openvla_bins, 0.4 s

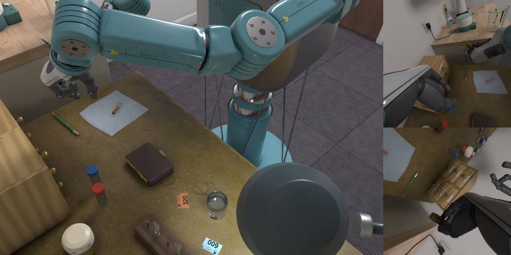R -320 -184 831, -89 0 46, -18 92 -35, 11, tips 15 32 125, 22 57 126, 4 58 125. L -218 -67 687, 23 44 87, 97 -1 -25, 12, tips 15 -28 125, 15 -66 125, 7 -43 74. Camera 714, -1 -69 -72

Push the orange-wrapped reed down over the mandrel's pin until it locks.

88 98 94 158 137 138 0 128 128 128 128 128 128 128 128 128 129 131 124 128 127 128 33 128 128 128 128 128 128 128 128 128
